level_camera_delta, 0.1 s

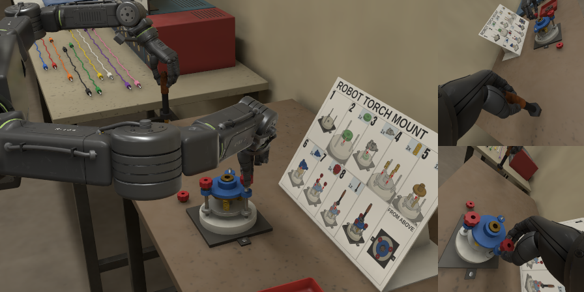R 46 583 984, 0 100 0, 6 0 100, 20, tips 12 22 104, 20 55 105, 5 54 105, -9 35 47, -18 35 43. L -160 525 1407, 0 100 0, -90 0 43, 15, tips 12 -24 104, 17 -53 106, 4 -51 106, -10 -45 102, -23 -46 92. Base. Camera 715, -1 46 89, 100 2 0

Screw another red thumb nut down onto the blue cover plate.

R500503500500500500485t502520493i498489496m500490496r500500500l500500500 L500499500500500500485t501486496i500513495m500502499r500500500l500500500 B500500500
